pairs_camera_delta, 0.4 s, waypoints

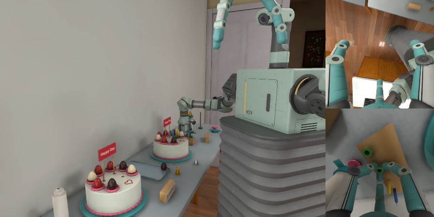R 158 192 1540, 5 96 27, -97 11 -20, 14, tips 0 -15 147, 12 7 147, -13 8 147. L 155 -143 437, 2 98 18, -30 -17 94, 142, tips 0 82 147, 71 -41 147, -71 -41 147. Base. Camera 522, -2 -98 -18

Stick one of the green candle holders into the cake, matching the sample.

R: position x=+0 y=-12 z=-2 grip=-14 thumb thumb_x=+0 thumb_y=+11 thumb_z=-6 index index_x=-11 index_y=-7 index_z=-7 middle middle_x=+14 middle_y=-9 middle_z=-8 | L: position x=+0 y=+0 z=+0 | base forward=+0 left=+0 turn_left=+0.0
